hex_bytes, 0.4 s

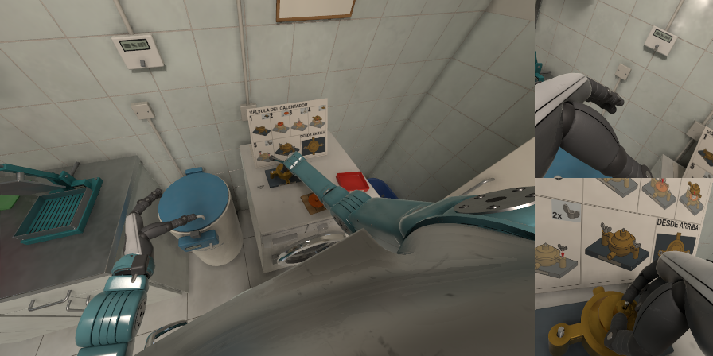R 85 656 582, -29 94 18, 48 -2 88, 6, tips 17 31 106, 18 62 108, 7 43 69. L -234 391 222, 46 33 83, 85 12 -51, 96, tips 15 12 123, 21 -106 124, 4 -106 125. Base. Camera 725, 0 78 62, 100 0 0

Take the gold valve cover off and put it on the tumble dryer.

8238037A7800800800FFF8008008007FF7F47F88018017CA800800800800800800000800800800800800800800800800800800800
